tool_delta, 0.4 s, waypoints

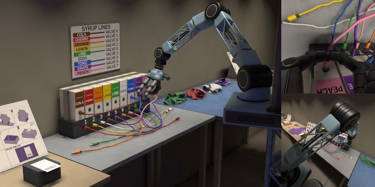R 73 637 2546, -25 96 -7, -57 -21 -80, 0, tips 0 -13 159, 30 113 167, 0 9 161, -30 113 166. Base. Camera 781, 0 24 97, 100 0 0

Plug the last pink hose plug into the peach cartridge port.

R487500501t500504498i500503498m500494497r500502498 B500500500
